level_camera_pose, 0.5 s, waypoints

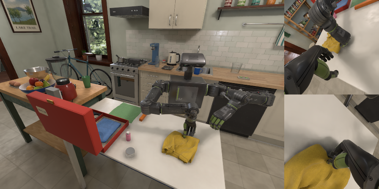R 302 654 658, -24 86 -46, 42 51 75, 0, tips 15 36 125, 21 51 126, 5 49 126, -13 47 122, -28 49 109. L 479 538 640, 0 100 0, 95 0 31, 46, tips 15 -16 124, 21 -77 125, 4 -78 125, -13 -78 122, -28 -80 109. Base. Camera 1469, 0 45 89, 100 -1 0
R575663415476586454542551575000t500500500i500500500m500500500r500500500l500500500 L620634410500600500595500531046t500500500i500500500m500500500r500500500l500500500 B500500500

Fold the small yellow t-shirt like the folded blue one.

R575660414477587457542549576000t506548471i497472485m500486492 L620634410500600500595501531046m500499499
